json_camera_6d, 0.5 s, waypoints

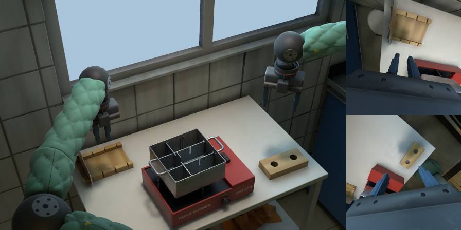R 331 -32 1466, 1 77 64, 96 18 -23, 80. L -215 67 1454, 1 77 64, 89 -30 35, 22. Camera 1985, -1 -77 -64
{"right": {"position": [0.331, -0.032, 1.466], "rotation": [0.291, -0.617, 0.731, 0.957, 0.178, -0.231], "gripper": 0.080}, "left": {"position": [-0.215, 0.067, 1.454], "rotation": [-0.459, -0.561, 0.689, 0.888, -0.300, 0.348], "gripper": 0.022}}

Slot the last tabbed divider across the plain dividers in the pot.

{"right": {"position": [0.331, -0.032, 1.466], "rotation": [0.306, -0.613, 0.728, 0.952, 0.189, -0.241], "gripper": 0.080}, "left": {"position": [-0.292, 0.094, 1.513], "rotation": [-0.476, -0.558, 0.679, 0.879, -0.312, 0.360], "gripper": 0.022}}
